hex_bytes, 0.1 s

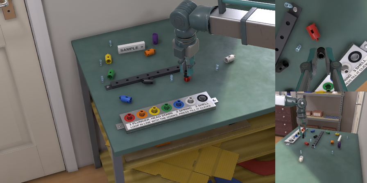R 117 986 1192, 6 100 8, 79 0 -61, 14. Base. Camera 1059, -3 67 74, 100 5 0

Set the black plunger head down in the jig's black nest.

7BC90783C7F08068B6E6B800800800
